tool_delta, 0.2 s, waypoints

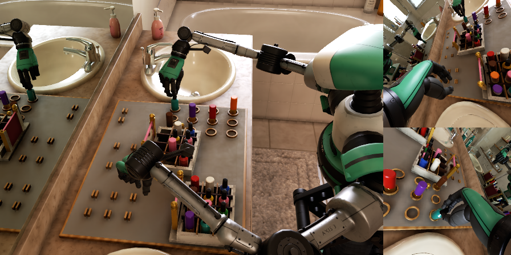R -70 884 1273, -3 100 -4, -48 -5 -88, 6, tips 14 35 124, 24 56 125, 6 55 125, -10 40 59, -21 40 53. L -125 767 696, 0 100 1, 39 1 -92, 14, tips 15 -32 124, 24 -61 125, 6 -61 126, -10 -40 66, -21 -40 59. Base. Camera 972, 0 64 77, 100 1 0

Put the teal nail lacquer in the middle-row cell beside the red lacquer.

R500500494500501500494t503514495i498491497m500495498r500501498l500501499 L500499500500500501501t500500500i500500500m500500500r500500498l500500499 B500500500
